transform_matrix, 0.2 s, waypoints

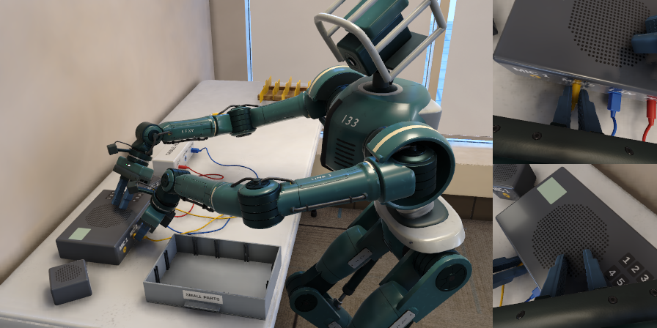R 687 -165 818, 48 39 -79, 63 -78 0, 25. L 633 -66 773, 53 -22 -82, -38 -92 0, 11. Base. Camera 499 1035 1525, -12 -88 -46, -99 16 -4
right matrix: 0.608 0.631 0.482 0.687 0.498 -0.776 0.388 -0.165 0.618 0.004 -0.786 0.818; gripper: 0.025
left matrix: 0.754 -0.383 0.534 0.633 -0.313 -0.924 -0.220 -0.066 0.578 -0.001 -0.816 0.773; gripper: 0.011
base: 0.000 0.000 0.000

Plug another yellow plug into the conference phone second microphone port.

right matrix: 0.627 0.636 0.450 0.683 0.518 -0.772 0.368 -0.166 0.582 0.003 -0.814 0.795; gripper: 0.026
left matrix: 0.754 -0.382 0.534 0.632 -0.313 -0.924 -0.219 -0.065 0.577 -0.002 -0.817 0.772; gripper: 0.000
